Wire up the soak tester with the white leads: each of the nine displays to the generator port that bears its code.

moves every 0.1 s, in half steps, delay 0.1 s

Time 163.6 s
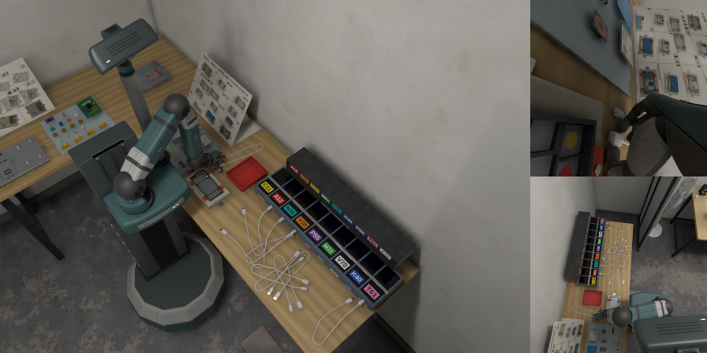C555 R438927561550587497507500600014t517526607i517568607m507543574e411791531

R498502501
R498502504t501500500
R498502504
R498502504500498500500
hold
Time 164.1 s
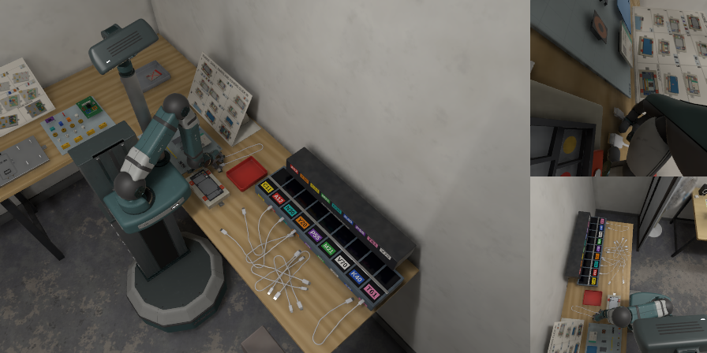C555 R438927561550587497507500600014t517526606i517567607m507543574e411791531

hold
hold
R501502502
R504502502i500502501
R505502503
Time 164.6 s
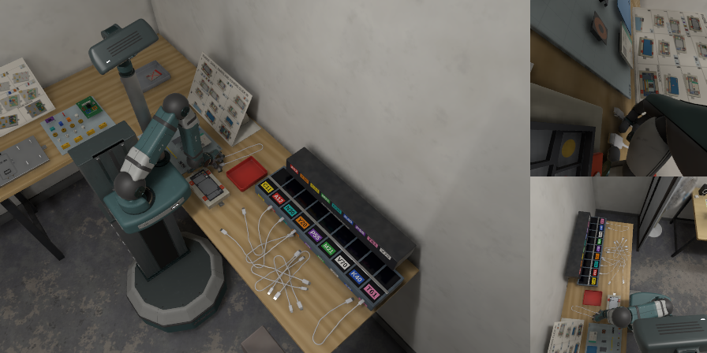C555 R438927562550587497506500600014t517526606i517567607m507543574e411791531

hold
R503502500500500500500i499502501
hold
Rt500499500
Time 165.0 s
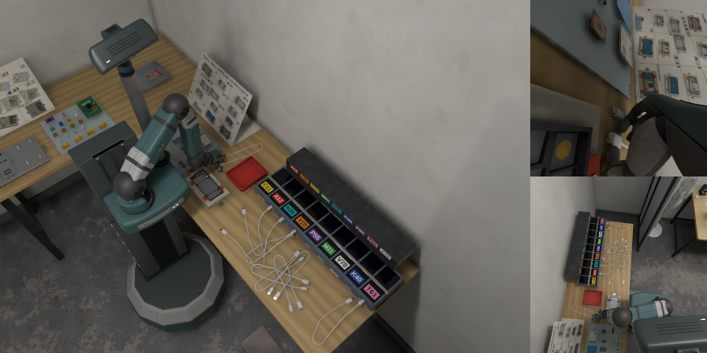C555 R438927562550587497506500600014t517526606i517568607m507543574e411791531

R503502500
Rt500505500i500496501
R502502499t500505500
Ri500495500
Rt500502500i500495500
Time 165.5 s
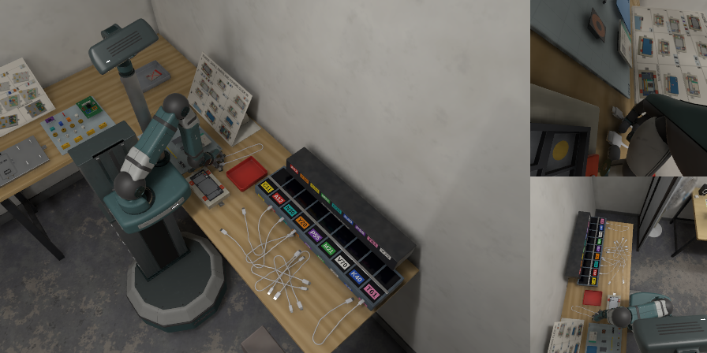C555 R439926563550586497506499600011t517529606i517566608m507543574e411791531

Ri501495500
Rt500502500i500495500
Rt500501500i500499500
Rt500501499i500498499m500500499
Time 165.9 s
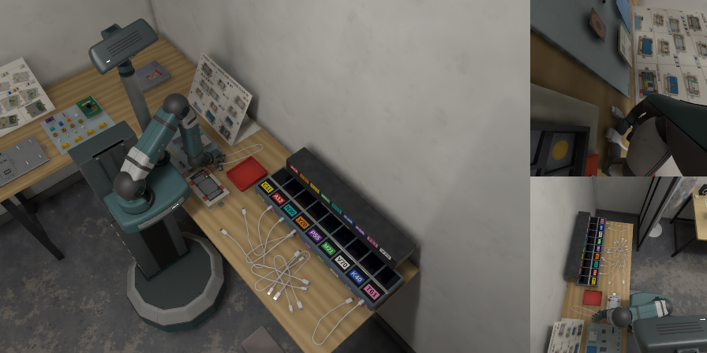C555 R439926562550586497507499600007t517531606i518562608m507543574e411791531

Rt501504497i501495497m500500497
Rt501506497i502492496
Ri501493497m500500497
R497500497t500507498i501492497m500500497
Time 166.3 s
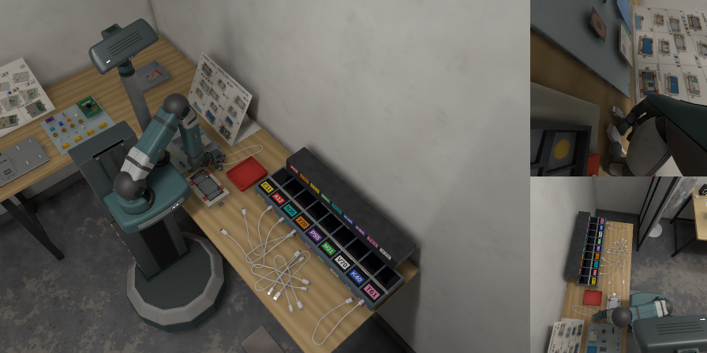C555 R439927562550586497507500600004t518532605i518561607m507543572e411791531

R496496495m500500497
R495490494m500500497
R496482495t500505498m500500497
R497480497t500503499i501495498m500500497
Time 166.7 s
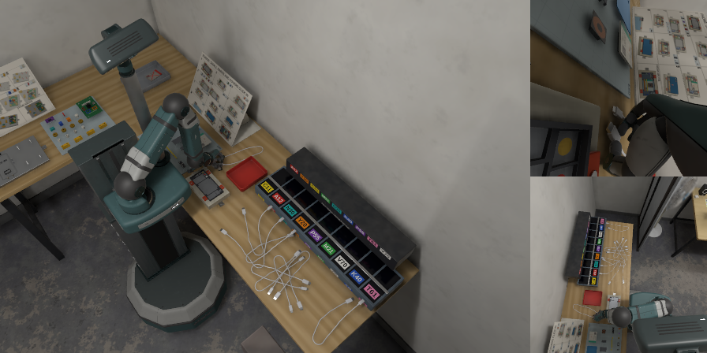C555 R438926562550587497506500600004t518533605i518560608m507543569e410790531

R499482498t500502500m500500497
Rm500500497
Rm500501498
Rt499502499
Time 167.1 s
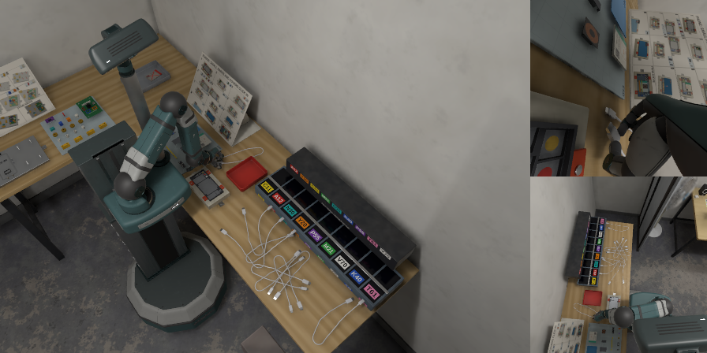C555 R438922561550587497506500600004t518533606i518560608m507543565e409787529

hold
R500498500
R500490500
R502478496
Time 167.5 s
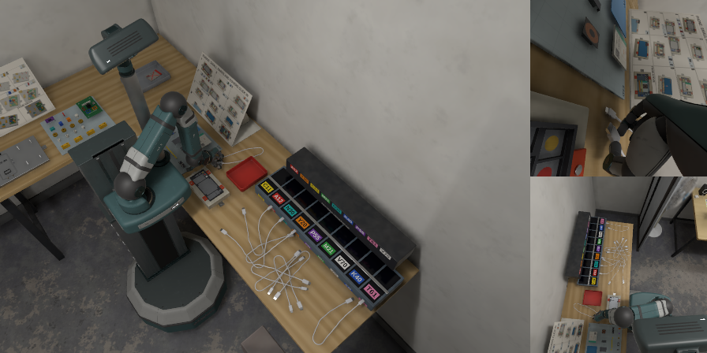C555 R438922561550587497506500600004t518533606i518560608m507544564e409787529

R508458491500502500500
R516440482498506501500
R531424472498510501500
R542418460500514500500
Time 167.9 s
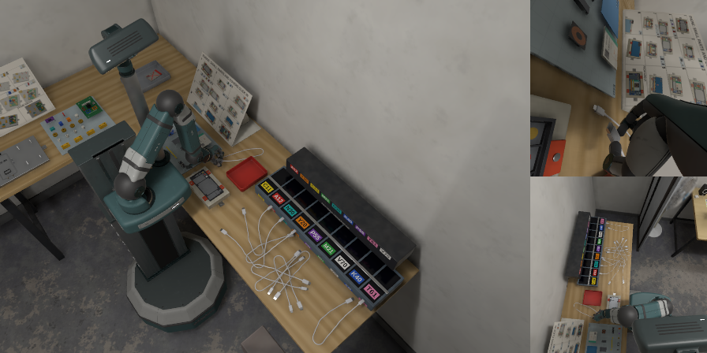C555 R439915560550587496508500600004t518533606i518560608m507544564e407779524

R552416453500518500500
R555420444500520500500t500503499i501494497
R558436432500524503500t500504498m500501499
R561452419500528503500t500505498i501493496
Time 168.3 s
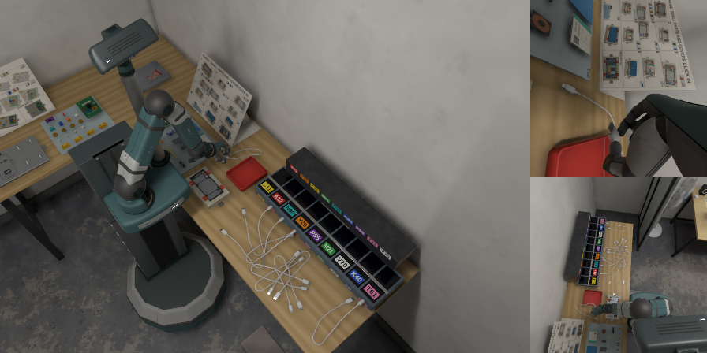C555 R449898551549587490520500598004t518533606i518560608m507544564e403766509

R562468408501532504500t500506497i502492495
R560478399501534504500t500507497i502491495
R554482392501536504500
R549482390501536504500t500508497i501490495
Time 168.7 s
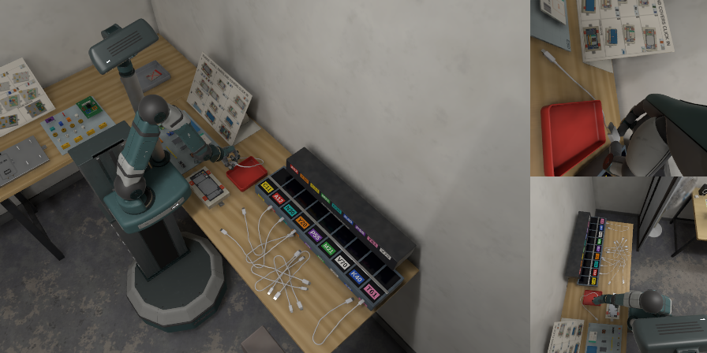C555 R460890533543588481540500591004t518533606i519560608m507545563e402760497

R542482391503534503500
R535484397503532503500
R524488419503526503500
R514494442500516503500
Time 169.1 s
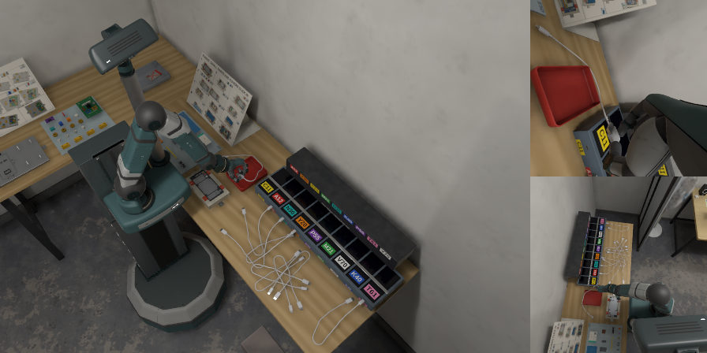C555 R468886512535590474561500579004t518533606i518560608m507545563e401757487

R509498467498508501500
Rt500505498i501493496
Rt500503499i501495497
hold
